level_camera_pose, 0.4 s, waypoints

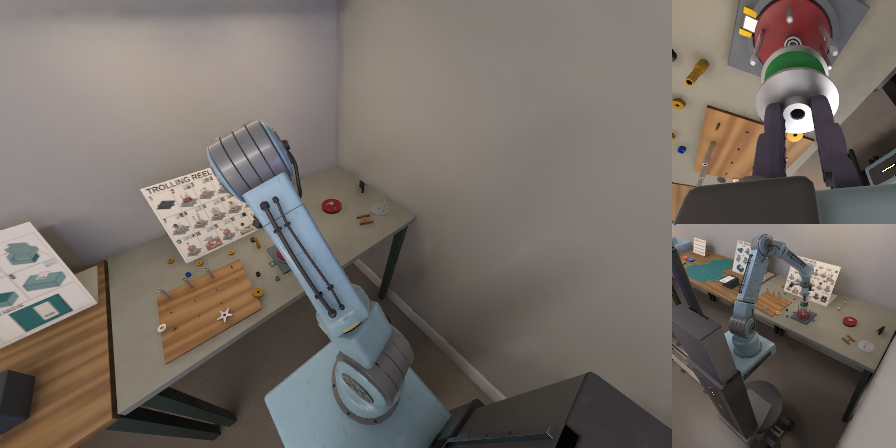R -188 552 559, -1 100 0, 96 1 -29, 19. Base. Camera 1512, 0 70 71, 100 0 0
R453638390499600500596501471019 B500500500

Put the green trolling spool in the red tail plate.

R453641390499600500596501471009
